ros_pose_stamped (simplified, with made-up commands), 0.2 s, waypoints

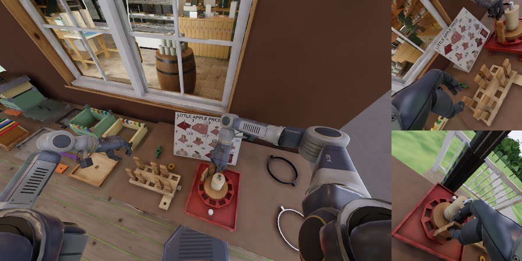R 396 -135 187, -2 0 -100, -93 36 1, 5, tips 16 36 125, 25 55 126, 7 56 126, -10 43 56, -22 42 51. L 417 319 272, -1 0 -100, -71 71 0, 21, tips 15 -28 124, 24 -65 125, 6 -65 125, -10 -41 66, -21 -39 59. Base. Camera 111 -1 800, 65 -2 -76, -2 -100 0
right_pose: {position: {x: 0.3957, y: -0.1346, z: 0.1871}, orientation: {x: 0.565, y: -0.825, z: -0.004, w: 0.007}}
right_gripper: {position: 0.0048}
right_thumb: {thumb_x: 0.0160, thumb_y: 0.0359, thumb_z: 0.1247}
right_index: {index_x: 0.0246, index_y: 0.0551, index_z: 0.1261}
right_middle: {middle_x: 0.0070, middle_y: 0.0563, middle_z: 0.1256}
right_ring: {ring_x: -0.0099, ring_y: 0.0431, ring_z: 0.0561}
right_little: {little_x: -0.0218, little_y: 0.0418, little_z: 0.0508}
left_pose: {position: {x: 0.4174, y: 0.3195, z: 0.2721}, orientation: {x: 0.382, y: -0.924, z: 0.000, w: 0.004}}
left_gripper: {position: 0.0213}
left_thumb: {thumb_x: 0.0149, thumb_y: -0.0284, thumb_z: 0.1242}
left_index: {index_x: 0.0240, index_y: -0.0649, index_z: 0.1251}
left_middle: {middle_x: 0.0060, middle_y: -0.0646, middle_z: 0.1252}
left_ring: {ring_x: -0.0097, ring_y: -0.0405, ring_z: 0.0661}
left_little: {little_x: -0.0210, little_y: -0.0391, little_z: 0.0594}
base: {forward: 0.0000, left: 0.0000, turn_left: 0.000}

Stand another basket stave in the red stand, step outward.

right_pose: {position: {x: 0.3958, y: -0.1349, z: 0.1836}, orientation: {x: 0.565, y: -0.825, z: -0.004, w: 0.007}}
right_gripper: {position: 0.0000}
right_thumb: {thumb_x: 0.0197, thumb_y: 0.0558, thumb_z: 0.1176}
right_index: {index_x: 0.0216, index_y: 0.0445, index_z: 0.1219}
right_middle: {middle_x: 0.0060, middle_y: 0.0482, middle_z: 0.1220}
right_ring: {ring_x: -0.0101, ring_y: 0.0425, ring_z: 0.0559}
right_little: {little_x: -0.0211, little_y: 0.0410, little_z: 0.0515}
left_pose: {position: {x: 0.4173, y: 0.3194, z: 0.2722}, orientation: {x: 0.382, y: -0.924, z: 0.000, w: 0.004}}
left_gripper: {position: 0.0217}
left_thumb: {thumb_x: 0.0150, thumb_y: -0.0282, thumb_z: 0.1243}
left_index: {index_x: 0.0241, index_y: -0.0658, index_z: 0.1254}
left_ring: {ring_x: -0.0097, ring_y: -0.0403, ring_z: 0.0654}
left_little: {little_x: -0.0206, little_y: -0.0390, little_z: 0.0598}
base: {forward: -0.0001, left: 0.0000, turn_left: 0.000}
